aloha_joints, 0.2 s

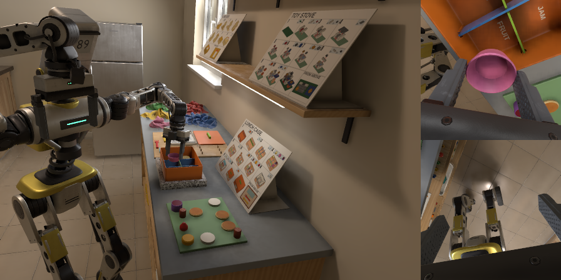R joints 153 27 -129 75 141 -104 34, 422 -198 452, 0 0 -100, 0 -100 0, 110. L joints 76 103 -76 134 -82 83 131, 266 353 143, 3 -14 -99, 98 17 0, 57. Torso joints 389. Base. Camera 1041 -544 697, -51 78 -37, 82 57 7
[1.328, 1.796, -1.328, 2.344, -1.423, 1.443, 2.291, 0.52, 2.664, 0.471, -2.250, 1.302, 2.464, -1.807, 0.600, 1.00, 0.389, 0.000, 0.000, 0.000]

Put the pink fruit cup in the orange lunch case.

[1.296, 1.794, -1.361, 2.340, -1.461, 1.395, 2.285, 0.51, 2.664, 0.470, -2.250, 1.301, 2.464, -1.807, 0.600, 1.00, 0.389, 0.000, 0.000, 0.000]
